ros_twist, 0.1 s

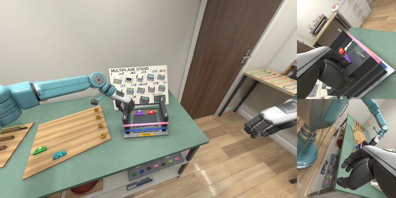R 383 -369 232, 0 0 -100, -3 100 0, 26, tips 16 26 125, 24 67 126, 6 68 126. L 550 161 136, 7 0 -100, -15 99 -1, 19, tips 14 -29 124, 24 -63 125, 6 -62 125. Base. Head 4 39. Camera 152 6 556, 77 6 -63, 7 -100 0

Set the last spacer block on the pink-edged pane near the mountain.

right_twist: {linear: {x: 0.000, y: 0.000, z: 0.000}, angular: {x: 0.00, y: 0.00, z: 0.00}}
right_gripper: {position: 0.026}
right_thumb: {thumb_x: 0.000, thumb_y: 0.000, thumb_z: 0.000}
right_index: {index_x: 0.000, index_y: 0.000, index_z: 0.000}
right_middle: {middle_x: 0.000, middle_y: 0.000, middle_z: 0.000}
left_twist: {linear: {x: 0.005, y: 0.001, z: -0.010}, angular: {x: 0.00, y: 0.00, z: 0.00}}
left_gripper: {position: 0.004}
left_thumb: {thumb_x: 0.000, thumb_y: 0.000, thumb_z: 0.000}
left_index: {index_x: 0.000, index_y: 0.000, index_z: 0.000}
left_middle: {middle_x: 0.000, middle_y: 0.000, middle_z: 0.000}
cmd_vel: {linear: {x: 0.000, y: 0.000}, angular: {z: 0.00}}
head: {pan: 0.00, tilt: 0.00}
